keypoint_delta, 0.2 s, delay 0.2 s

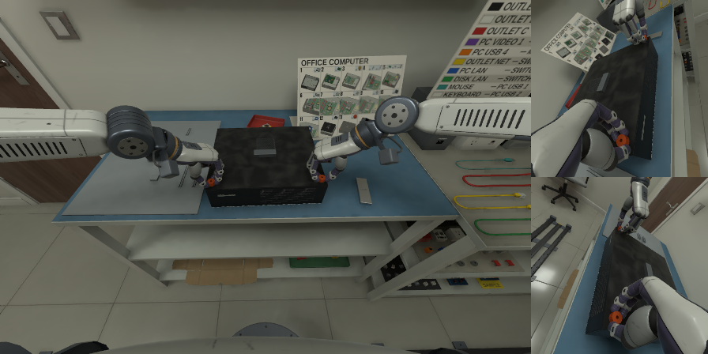R 156 398 360, 0 100 0, -96 0 27, 11, tips 15 33 124, 24 59 125, 6 59 125, -10 41 57, -22 41 52. L -148 398 344, 0 100 0, -77 0 -64, 11, tips 15 -34 124, 23 -59 126, 6 -59 125, -10 -41 56, -22 -42 51. Base. Head 1 48. Camera 505, 0 74 67, 100 0 0

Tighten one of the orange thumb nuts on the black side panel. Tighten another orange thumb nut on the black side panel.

R500500500485500496514500504t501508498i499496499m500495498r500501500l500500500 L499500500506500513497500487t500491497i499508498m501504498r500499500l500500500 B500500500
